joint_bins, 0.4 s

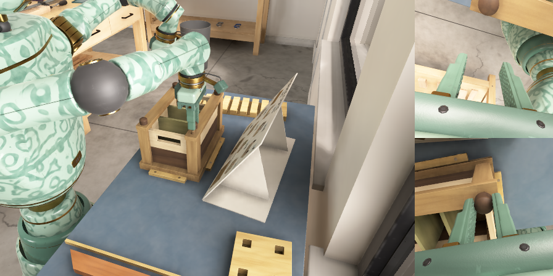R joints 113 -1 -103 72 -103 99 50, 504 50 210, 0 -1 -100, -19 -98 1, 22. L joints 139 67 -125 122 154 -119 -101, 352 331 235, -26 5 -97, -18 -98 0, 44. Torso joints 297. Base. Camera 591 -650 682, -5 80 -60, 100 7 0

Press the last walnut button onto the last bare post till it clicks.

125 129 127 132 126 124 134 0 128 128 128 128 128 128 128 101 128 128 128 128
